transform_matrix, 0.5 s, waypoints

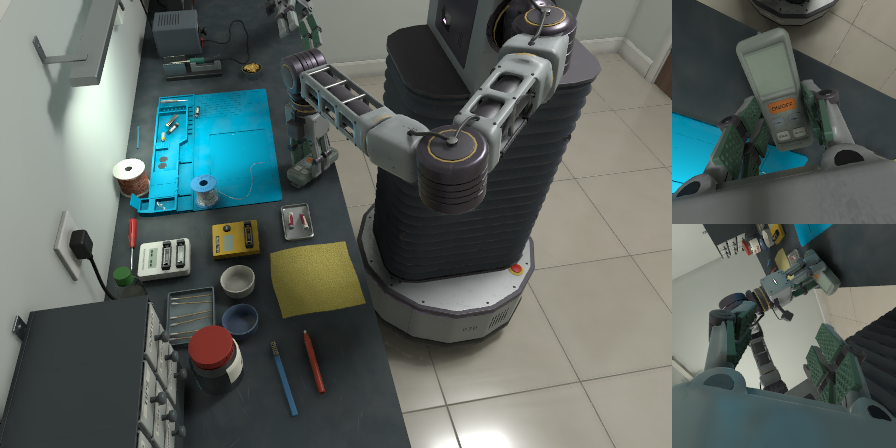R 446 -80 985, -2 94 -33, -66 -26 -70, 72. L 463 146 800, -2 0 -100, -64 76 1, 49. Camera 565 1044 1573, -12 -66 -74, -98 18 0
right matrix: 0.748 -0.663 -0.016 0.446 -0.210 -0.260 0.943 -0.080 -0.629 -0.702 -0.334 0.985; gripper: 0.072
left matrix: -0.764 -0.645 -0.015 0.463 -0.645 0.764 -0.002 0.146 0.013 0.008 -1.000 0.800; gripper: 0.049

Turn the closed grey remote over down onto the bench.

right matrix: 0.749 -0.663 -0.017 0.445 -0.210 -0.261 0.942 -0.080 -0.629 -0.702 -0.334 0.985
left matrix: -0.764 -0.645 -0.014 0.462 -0.645 0.764 -0.002 0.146 0.012 0.008 -1.000 0.788; gripper: 0.040
